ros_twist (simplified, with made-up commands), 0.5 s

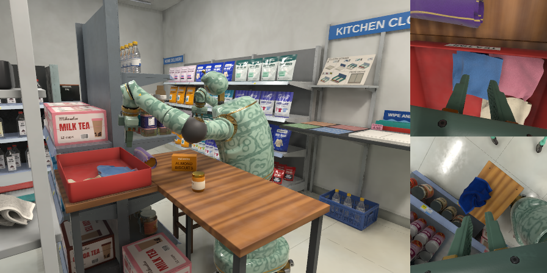R 360 -397 111, 7 -11 -99, -100 -2 -7, 21. L 539 432 144, 17 -15 -97, -49 84 -21, 30. Base. Camera 123 1380 374, 10 -97 -20, -99 -11 2

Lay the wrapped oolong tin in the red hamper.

right_twist: {linear: {x: 0.000, y: 0.000, z: 0.000}, angular: {x: 0.00, y: 0.00, z: 0.00}}
right_gripper: {position: 0.021}
left_twist: {linear: {x: -0.044, y: -0.104, z: 0.005}, angular: {x: 0.18, y: -0.14, z: -0.61}}
left_gripper: {position: 0.040}
cmd_vel: {linear: {x: 0.000, y: 0.000}, angular: {z: 0.000}}
